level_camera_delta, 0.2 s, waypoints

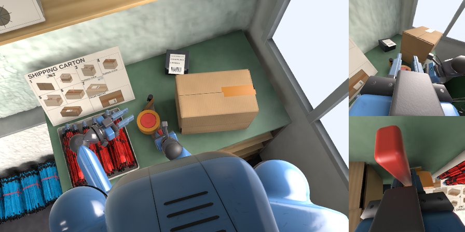R -65 1369 452, -28 77 58, -90 0 -44, 26. L -192 1168 469, 78 17 61, 62 0 -79, 30. Base. Camera 1416, 0 93 37, 100 0 0

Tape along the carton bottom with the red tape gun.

R502475495525499513474 L500500500 B500500500
